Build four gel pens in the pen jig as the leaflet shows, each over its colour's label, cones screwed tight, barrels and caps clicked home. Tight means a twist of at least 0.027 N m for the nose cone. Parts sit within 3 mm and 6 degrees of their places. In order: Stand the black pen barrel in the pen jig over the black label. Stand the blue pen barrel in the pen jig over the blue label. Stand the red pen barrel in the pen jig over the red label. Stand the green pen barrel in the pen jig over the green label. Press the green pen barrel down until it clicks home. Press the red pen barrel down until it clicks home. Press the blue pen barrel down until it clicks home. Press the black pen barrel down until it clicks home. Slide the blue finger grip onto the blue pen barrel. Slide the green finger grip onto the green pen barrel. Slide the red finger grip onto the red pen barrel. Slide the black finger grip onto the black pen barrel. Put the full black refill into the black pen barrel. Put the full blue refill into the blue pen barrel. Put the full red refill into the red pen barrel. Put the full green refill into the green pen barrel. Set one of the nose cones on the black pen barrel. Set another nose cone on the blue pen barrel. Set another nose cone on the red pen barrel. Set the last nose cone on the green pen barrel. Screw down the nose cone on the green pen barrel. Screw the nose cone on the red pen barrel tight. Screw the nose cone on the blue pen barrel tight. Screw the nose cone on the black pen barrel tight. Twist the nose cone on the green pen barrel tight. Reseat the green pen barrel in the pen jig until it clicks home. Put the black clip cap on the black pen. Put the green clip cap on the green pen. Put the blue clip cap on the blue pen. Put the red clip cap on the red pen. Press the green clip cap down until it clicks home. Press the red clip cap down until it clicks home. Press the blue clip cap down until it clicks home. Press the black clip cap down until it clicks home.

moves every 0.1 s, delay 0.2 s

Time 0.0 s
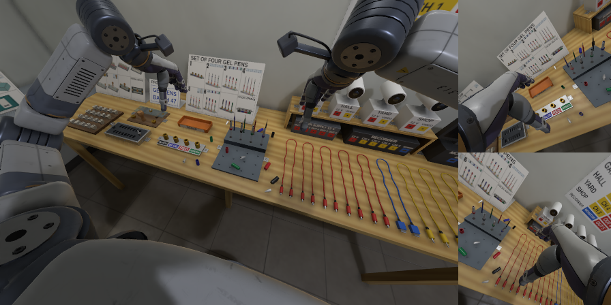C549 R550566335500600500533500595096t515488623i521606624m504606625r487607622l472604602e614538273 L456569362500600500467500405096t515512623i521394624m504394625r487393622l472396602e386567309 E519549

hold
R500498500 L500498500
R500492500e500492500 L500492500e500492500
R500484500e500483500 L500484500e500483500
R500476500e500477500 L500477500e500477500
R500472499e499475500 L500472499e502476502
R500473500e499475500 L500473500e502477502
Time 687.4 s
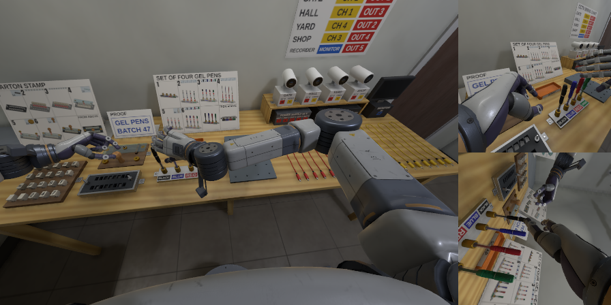C549 R458600343490551585401485497031t566595579i524638603m503645610r483627613l460597603e567570324 L398606339572568511486530406010t515471624i515436625m507456574r490460566l479461560e358556235 E493549

Rt499486510i491464524m499451521r501479512l501496502
Rt490472514i491430527m500410500r504430509l507462512
Rt478460508i495426515m502414465r506409474l516429493
Rt467457495i500447500m503450453r506434450l516437467
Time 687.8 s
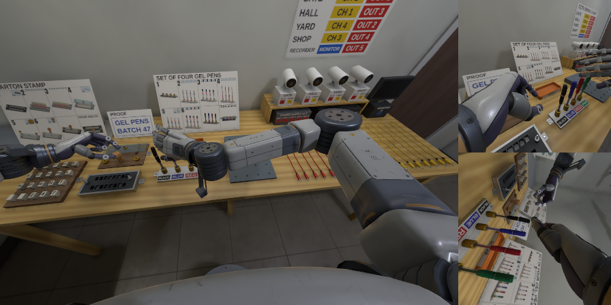C549 R458600343490551585401485497007t557594583i519617619m503614624r484622614l459611595e567570324 L398606339572568511486530406010t515471624i515436625m507456574r490460566l479461560e358556235 E493549

Rr503477456l507467458
Ri500495499l505493478
Rt493496498i500498499m500500494r500500494l503500494
R500500500499500500500t498499499l501501496
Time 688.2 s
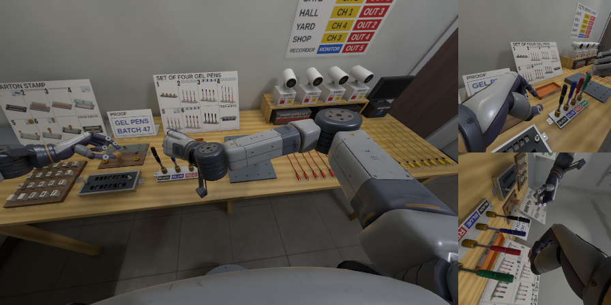C549 R458600343490551585401485497000t526547582i517550625m506544579r490540569l476538565e567570324 L398606339572568511486530406010t515471624i515436625m507456574r490460566l479461560e358556235 E493549

R503499502494500501500t499499499
R507498504488500503500
R509498506484500504500t499500500
R509498506483499505500i500502501
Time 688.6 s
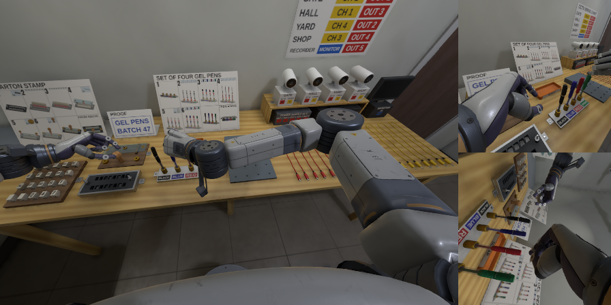C549 R459600343489555583401484498000t522544580i517546624m506544574r490540566l477539560e568570324 L398606339572568511486530406010t515471624i515436625m507456574r490460566l479461560e358556235 E493549

R508497506482499505500i500502501
R508498506481500504500
R508498506481500504500e514485498
R509499506481500504500e516488497
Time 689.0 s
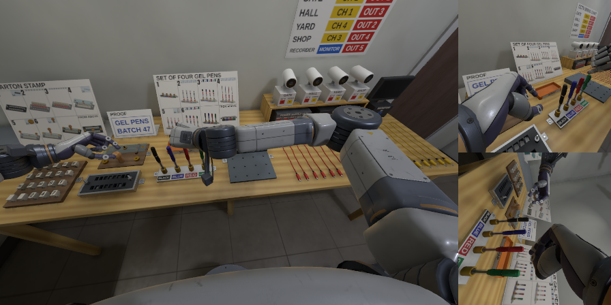C549 R462600345484575564403477502000t521544580i518548625m506544574r490540566l477539559e576566322 L398606339572568511486530406010t515471624i515436625m507456574r490460566l479461560e358556235 E493549

R509498506482500505500e515489496
R509498507482500504500e512489497 Le499499500
R508499506482500504500
R507499506481500504500
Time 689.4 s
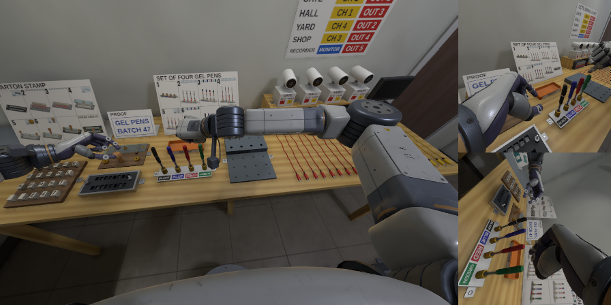C549 R465600346479586546404473508000t521544580i518548625m506544574r490540566l477539559e581563321 L398607339572568511486530406010t515471624i515436625m507456574r490460566l479461560e358556235 E493549

R507498507481500504500
R509500507481500503500
R509500506481500503500
R508500506482501503500
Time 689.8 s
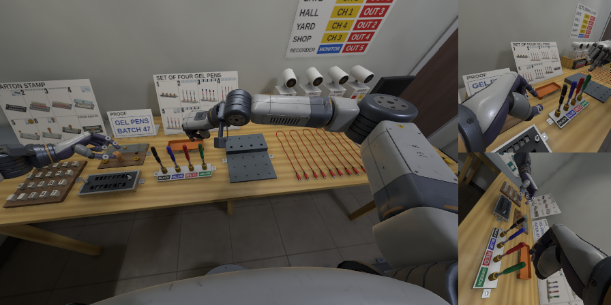C549 R469599348474595519406471517000t521544580i518548625m506544574r490540566l477539559e585559320 L398606339572568511486530406010t515471624i515436625m507456574r490460566l479461560e358556235 E493549

R508500506486501502500
R508500505490500502500
R506500503
hold
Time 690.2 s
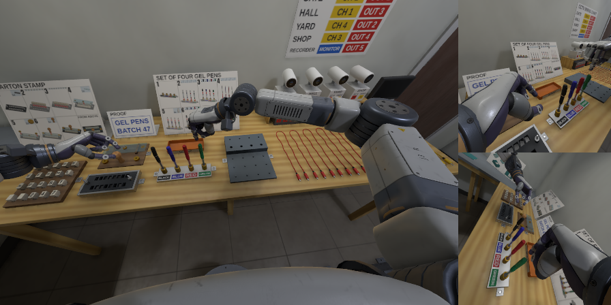C549 R472599350471596501407472523000t521544580i518548625m506544574r490540566l477539559e586561319 L398606339572568511486530406010t515471624i515436625m507456574r490460566l479461560e358556234 E493549

hold
hold
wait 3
R501507500499500500500
R501514500e502504499
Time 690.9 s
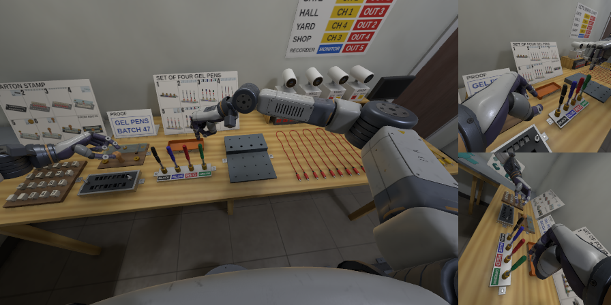C549 R473599350471596499407472523000t521544580i518548625m506544574r490540566l477539559e587563319 L398606339572568511486530406010t515471624i515436625m507456574r490460566l479461560e358556235 E493549

R501516500
R500511500
R500507500
R500506500
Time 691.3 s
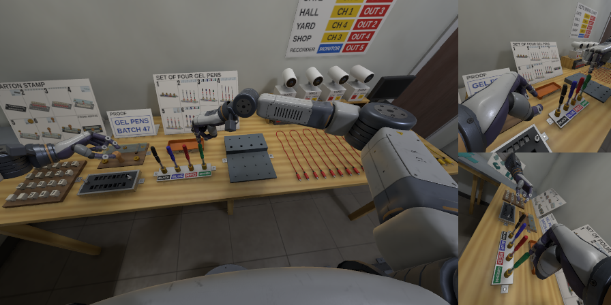C549 R473604350470596498407472524000t521544580i518548625m506544574r490540566l477539559e587564319 L398605339572568511486530406010t515471624i515436625m507456574r490460566l479461560e358556234 E493549

R500506500
R500507500
R500510500
R500511500
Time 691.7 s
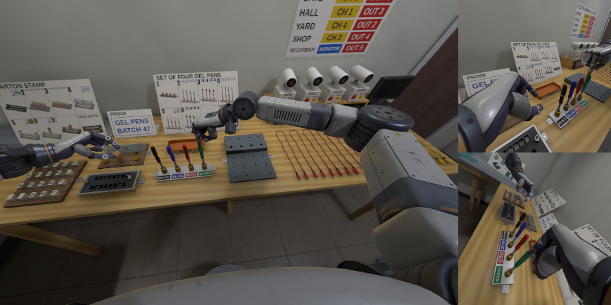C549 R473605350470595498407471524000t521544580i517549625m506544574r490540566l477539559e587565319 L398605339572568511486530406010t515471624i515436625m507456574r490460566l479461560e358556235 E493549

R501511500i500498499
hold
Ri500497499
hold
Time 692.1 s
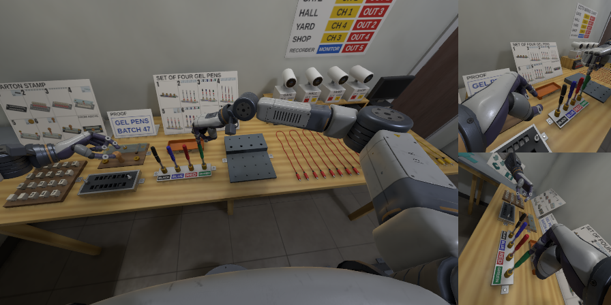C549 R473605351469595499407470523000t521544580i517549625m506544574r490540566l477539559e587566319 L398605339572568511486530406010t515471624i515436625m507456574r490460566l479461560e358556235 E493549

Ri500498500
Ri500497499
hold
R500502500
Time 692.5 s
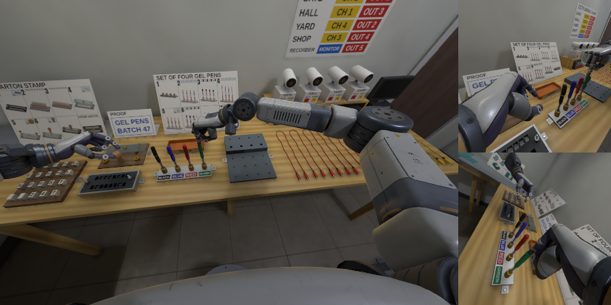C549 R473605351469595498407470523000t521544580i517548625m506544574r490540566l477539559e587566319 L398605339572568511486530406010t515471624i515436625m507456574r490460566l479461560e358556235 E493549

R500486500i500497499
R490478499
R472479497i499500500e475485510
R462492494i500502501e469488511
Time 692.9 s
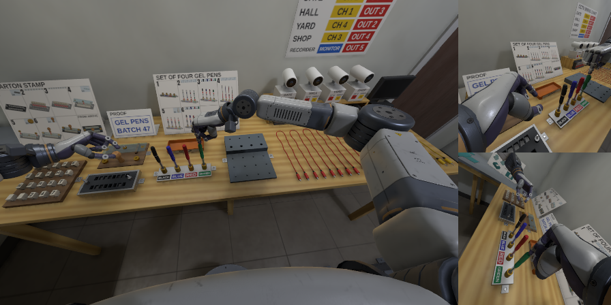C549 R472600350470595498407472524000t521544580i517546624m506544574r490540566l477539559e586563319 L398605339572568511486530406010t515471624i515436625m507456574r490460566l479461560e358556234 E493549

R466498495
R479502498
R491501500
R499500500
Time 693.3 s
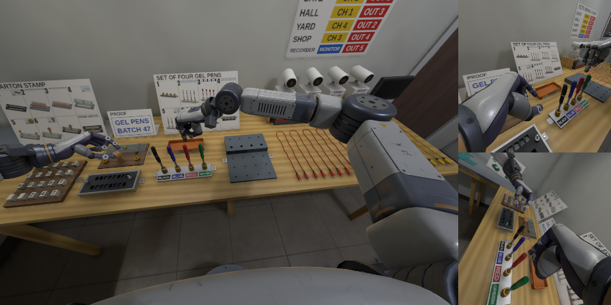C549 R460599348471596498407472523000t521544580i518547624m506544574r490540566l477539559e577560323 L398606339572568511487530406010t515471624i515436625m507456574r490460566l479461560e359556235 E493549

hold
hold
hold
hold
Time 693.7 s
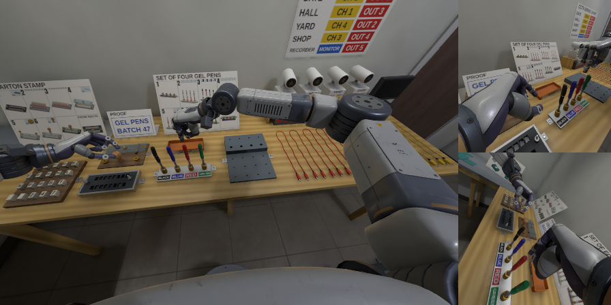C549 R458599348471596498407472524000t521544580i518547624m506544574r490540566l477539559e574560323 L398605339572568511486530406010t515471624i515436625m507456574r490460566l479461560e358556235 E493549

hold
R500507501
R500514501
R500516501
R500511500
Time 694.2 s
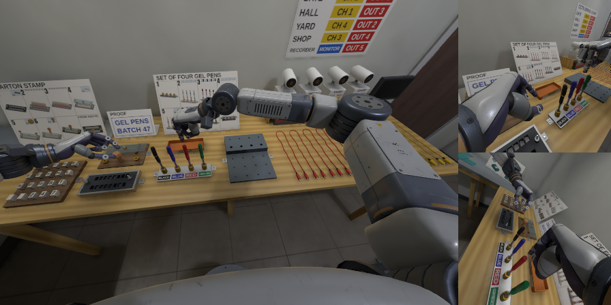C549 R458601349471596498407472524000t521544580i518547624m506544574r490540566l477539559e574562323 L398605339572568511486530406010t515471624i515436625m507456574r490460566l479461560e358556235 E493549

R500508499
R500506499
R500506500
R500507500
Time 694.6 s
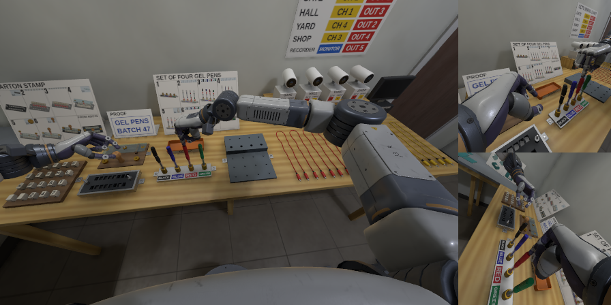C549 R458605349470595498407472524000t521544580i518547624m506544574r490540566l477539559e574564323 L398606339572568511486530406010t515471624i515436625m507456574r490460566l479461560e358556235 E493549

R500509500
R501511500500500499500
R501511500i499500500
hold
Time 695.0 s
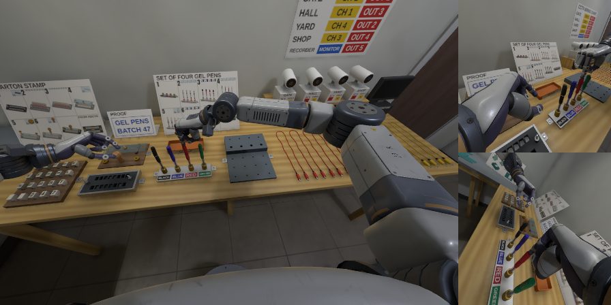C549 R458605349470595498407471523000t521544580i517548625m506544574r490540566l477539559e574564323 L398605339572568511486530406010t515471624i515436625m507456574r490460566l479461560e358556235 E493549

hold
hold
R500494501
R497480500i500498499e496485502
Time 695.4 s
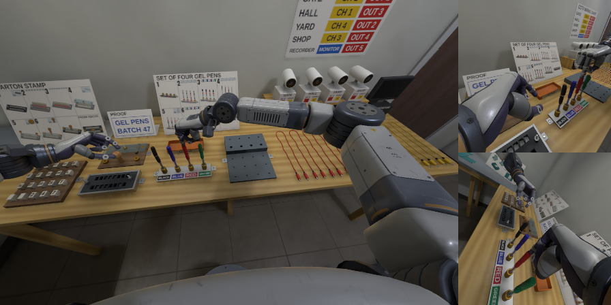C549 R458605349469595499407470523000t521544580i517549625m506544574r490540566l477539559e574565323 L398605339572568511486530406010t515471624i515436625m507456574r490460566l479461560e358556235 E493549

R480477498e482482505
R466486495
R463496494
R471499497i500501501
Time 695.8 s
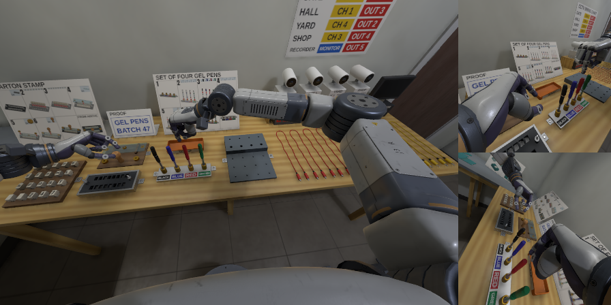C549 R452598348471596498407472523000t521544580i517547624m506544574r490540566l477539559e568559325 L398605339572568511486530406010t515471624i515436625m507456574r490460566l479461560e358556234 E493549

R486501499
R496501500i500499500
Ri500499500
hold
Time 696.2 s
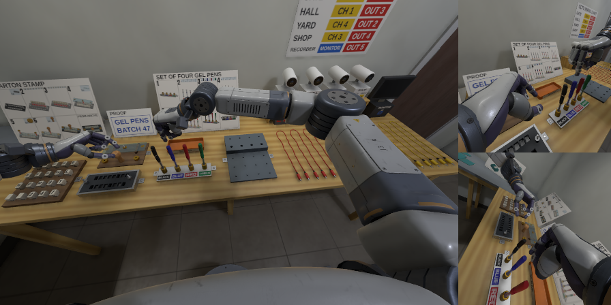C549 R444598347471596498407472524000t521544580i517548625m506544574r490540566l477539559e561558325 L398605339572568511486530406010t515471624i515436625m507456574r490460566l479461560e358556234 E493549

Ri500501500
R500500500
hold
Ri500502501
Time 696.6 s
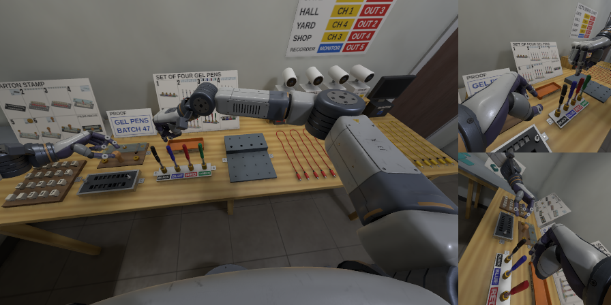C549 R444598347471596498407472524000t521544580i518546624m506544574r490540566l477539559e561559325 L398605339572568511486530406010t515471624i515436625m507456574r490460566l479461560e358556234 E493549

Ri500502501
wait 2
R500508500
R500515500
R500516500
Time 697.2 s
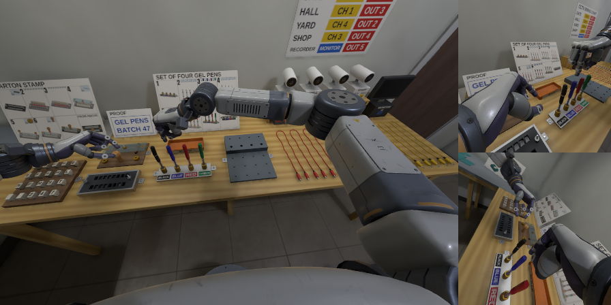C549 R444598347471596498407472524000t521544580i518548625m506544574r490540566l477539559e561559325 L398605339572568511486530406010t515471624i515436625m507456574r490460566l479461560e358556234 E493549

R500511500
R500507500
R500506500
R500505500
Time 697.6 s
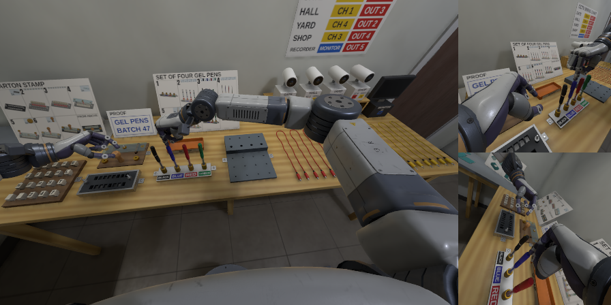C549 R444604347471596498407472524000t521544580i518548625m506544574r490540566l477539559e561562325 L398605339572568511486530406010t515471624i515436625m507456574r490460566l479461560e358556234 E493549

R500507500
R500510500i499500500
R500511500
R501511500
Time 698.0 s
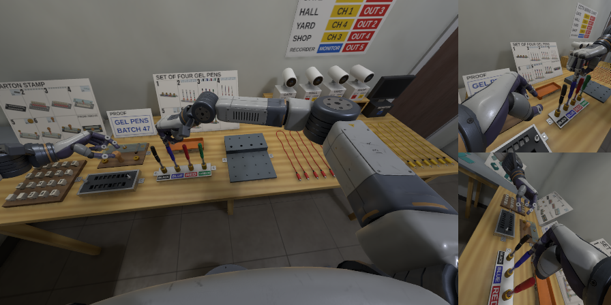C549 R444604347470595498407471523000t521544580i518548625m506544574r490540566l477539559e561563325 L398605339572568511486530406010t515471624i515436625m507456574r490460566l479461560e358556235 E493549

hold
Ri500498499
hold
hold
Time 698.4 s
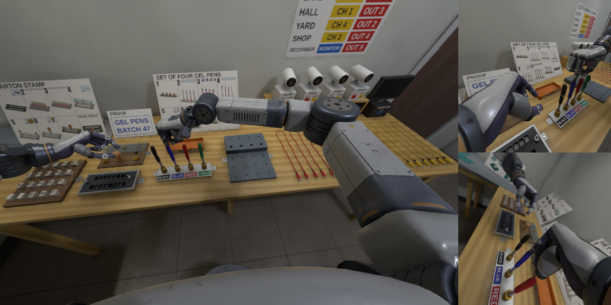C549 R444605347469595499407470523000t521544580i517549625m506544574r490540566l477539559e561563326 L398605339572568511486530406010t515471624i515436625m507456574r490460566l479461560e358556235 E493549

Ri500499500
Ri499500500
R501502501i500498500e500494500
R500486501i500496499
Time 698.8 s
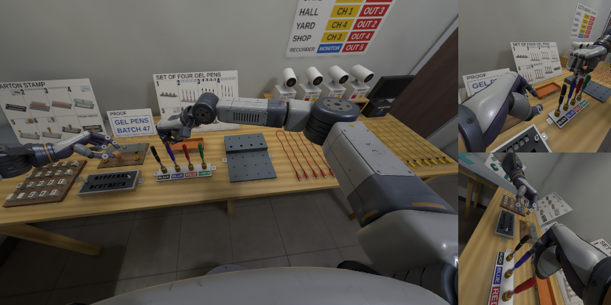C549 R444605347469595499407470523000t521544580i517549625m506544574r490540566l477539559e561563326 L398605339572568511486530406010t515471624i515436625m507456574r490460566l479461560e358556235 E493549

R489478499
R471481496i500499500
R463491494i500502501
R466498495
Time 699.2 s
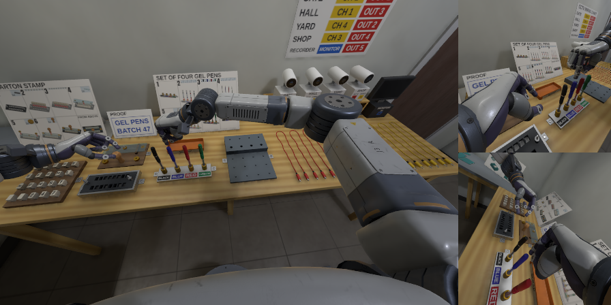C549 R441600346470595498407472524000t521544580i518546624m506544574r490540566l477539559e556560325 L398606339572568511486530406010t515471624i515436625m507456574r490460566l479461560e358556234 E493549

R479501498
R491501499e492498499
Re498498500
hold
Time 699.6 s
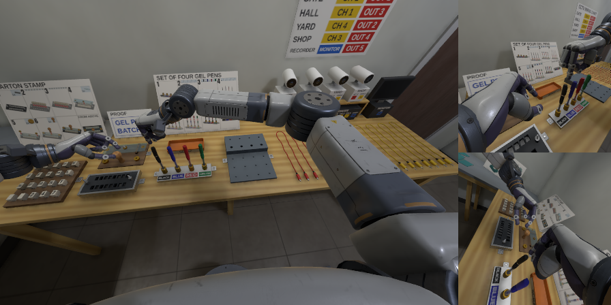C549 R430599345471596498407472524000t521544580i518547624m506544574r490540566l477539559e547559325 L398606339572568511486530406010t515471624i515436625m507456574r490460566l479461560e359556235 E493549

hold
hold
hold
hold
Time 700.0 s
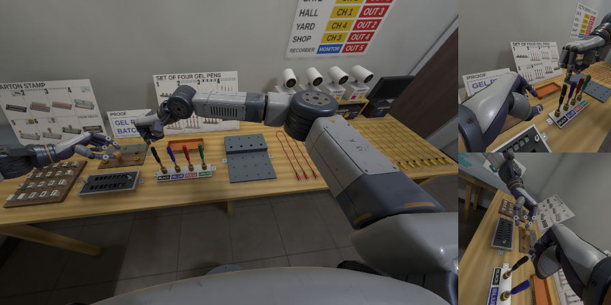C549 R430599345471596498407472524000t521544580i518547624m506544574r490540566l477539559e547559325 L398606339572568511486530406010t515471624i515436625m507456574r490460566l479461560e358556235 E493549

R504504507
R507509513
R507514514
R504515508
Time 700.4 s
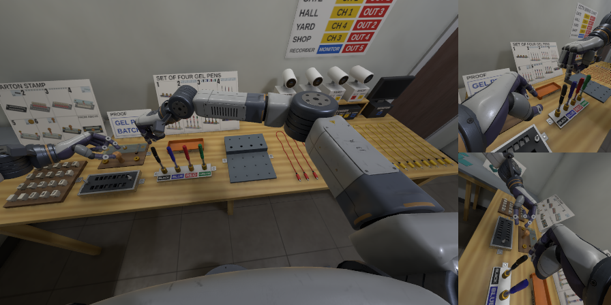C549 R431601348471596498407472524000t521544580i518547624m506544574r490540566l477539559e548561325 L398606339572568511486530406010t515471624i515436625m507456574r490460566l479461560e358556235 E493549

R502514504
R500512500
R499508498
R498504496
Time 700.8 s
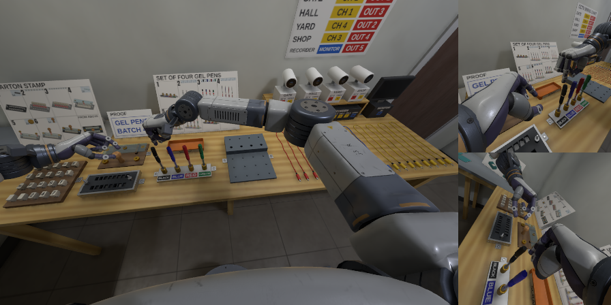C549 R432606350471596498407472524000t521544580i518547624m506544574r490540566l477539559e548565325 L398606339572568511486530406010t515471624i515436625m507456574r490460566l479461560e358556235 E493549

R498500496
R498499496e500496500
Re500496500
R499500499
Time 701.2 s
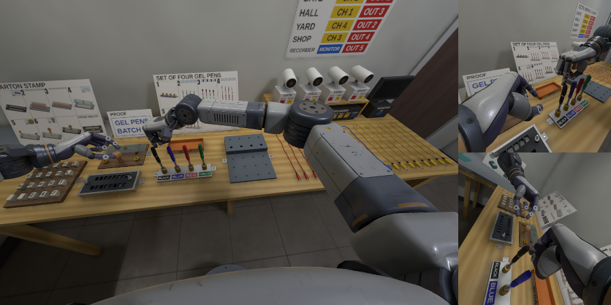C549 R432607348471596498407472524000t521544580i518547624m506544574r490540566l477539559e548565325 L398606339572568511486530406010t515471624i515436625m507456574r490460566l479461560e358556235 E493549

hold
hold
hold
R501495501
R502489502
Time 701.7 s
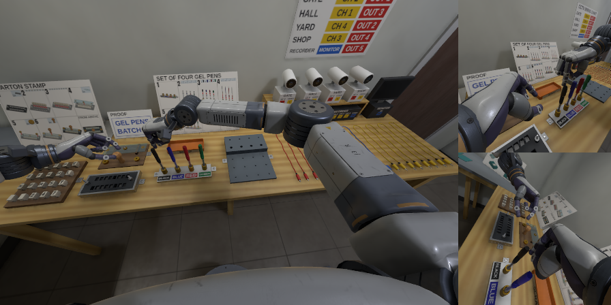C549 R431608348471596498407472524000t521544580i518547624m506544574r490540566l477539559e548565325 L398606339572568511486530406010t515471624i515436625m507456574r490460566l479461560e358556235 E493549

R501485502
R500486501
R500490500
R500496500
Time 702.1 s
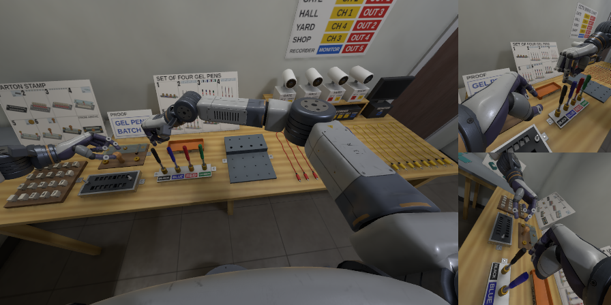C549 R432603348471596498407472524000t521544580i518547624m506544574r490540566l477539559e548562325 L398606339572568511486530406010t515471624i515436625m507456574r490460566l479461560e358556235 E493549

hold
hold
hold
hold
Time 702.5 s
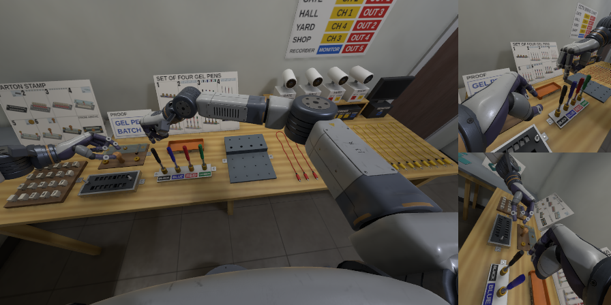C549 R432602348471596498407472524000t521544580i518547624m506544574r490540566l477539559e548562325 L398606339572568511486530406010t515471624i515436625m507456574r490460566l479461560e358556235 E493549

hold
R497504494
R494507489
R494509490
R497508495
R500507498
R500506499e501499500
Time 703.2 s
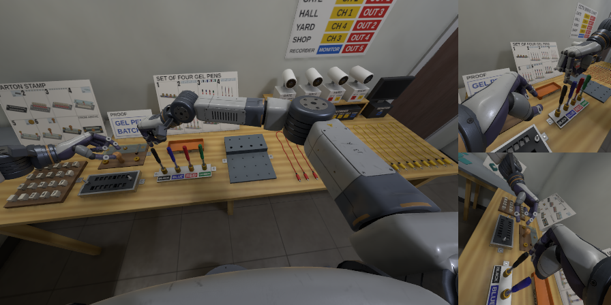C549 R430604345471596498407472523000t521544580i518547624m506544574r490540566l477539559e547562325 L398606339572568511486530406010t515471624i515436625m507456574r490460566l479461560e358556235 E493549

R500505500
R500507500
R501509501
R501511501
